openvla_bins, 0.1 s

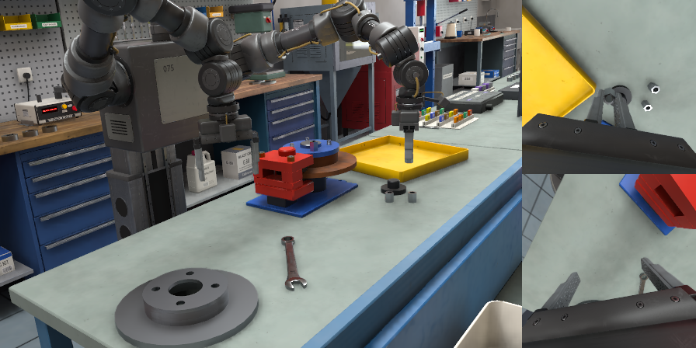R -72 -5 1154, 7 96 28, 97 -13 20, 110. L 390 -54 1366, 6 96 29, -28 29 -91, 18. Base. Camera 459, -7 -96 -29

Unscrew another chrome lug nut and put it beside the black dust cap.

128 128 128 128 128 128 255 134 140 130 129 147 135 24 128 128 128
